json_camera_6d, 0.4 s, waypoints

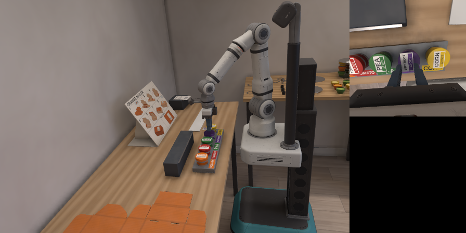R 186 58 1406, 13 91 40, 27 -42 87, 28. Base. Camera 730, -13 -91 -39
{"arm": {"position": [0.186, 0.058, 1.406], "rotation": [-0.955, 0.004, 0.298, 0.269, -0.416, 0.869], "gripper": 0.028}, "base": [0.000, 0.000, 0.000]}

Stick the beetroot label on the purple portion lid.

{"arm": {"position": [0.196, 0.067, 1.412], "rotation": [-0.954, 0.008, 0.299, 0.269, -0.417, 0.868], "gripper": 0.024}, "base": [0.000, 0.000, 0.000]}
